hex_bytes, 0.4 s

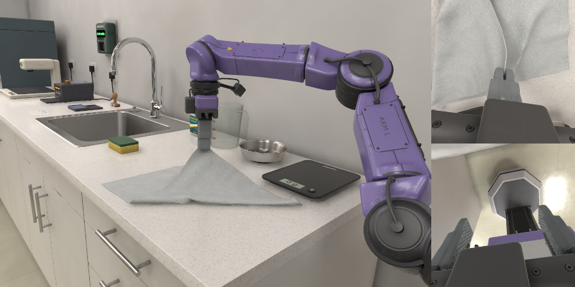R 622 177 479, 0 100 0, 66 0 -75, 94. L -22 227 776, 0 100 0, -18 0 98, 2. Camera 1238, 1 28 96, 100 -3 0

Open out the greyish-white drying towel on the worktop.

8008008008008008000008157797858047FF81CFFF
